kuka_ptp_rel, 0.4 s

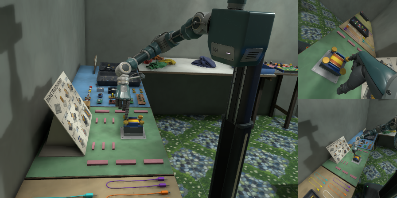R joints 2 67 -28 96 100 -50 -72, 393 -302 107, 1 0 -100, 35 94 0, 70, tips 15 -12 123, 15 103 125, 6 44 75, -10 41 66, -21 39 60. Torso joints 869. Base. Camera 897 803 644, -47 -81 -35, -88 48 7

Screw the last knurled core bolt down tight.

PTP_REL {A1 2.24, A2 -1.26, A3 -0.55, A4 -1.78, A5 0.62, A6 -4.42, A7 -4.52}
GRIP(57.1)
SET_thumb({thumb_x 0.8, thumb_y 12.2, thumb_z 1.8})
SET_index({index_x 0.4, index_y -9.9, index_z 2.2})
